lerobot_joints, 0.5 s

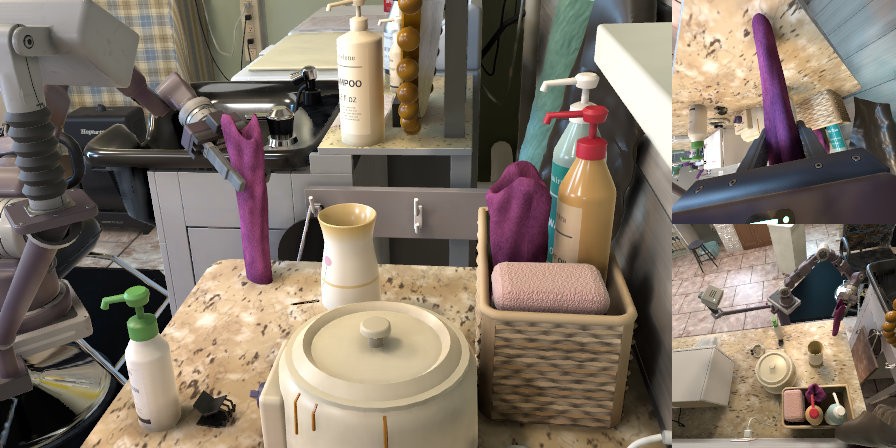R joints -50 46 -16 93 -41 79 138, 521 57 204, 15 -85 -50, 99 17 0, 44. Camera 30 -1035 645, 47 78 -41, 84 -54 -5
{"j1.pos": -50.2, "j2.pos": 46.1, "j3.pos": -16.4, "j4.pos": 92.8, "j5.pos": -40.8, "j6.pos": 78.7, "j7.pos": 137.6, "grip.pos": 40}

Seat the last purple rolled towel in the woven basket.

{"j1.pos": -50.3, "j2.pos": 39.9, "j3.pos": -18.5, "j4.pos": 97.9, "j5.pos": -48.1, "j6.pos": 74.4, "j7.pos": 133.3, "grip.pos": 34}
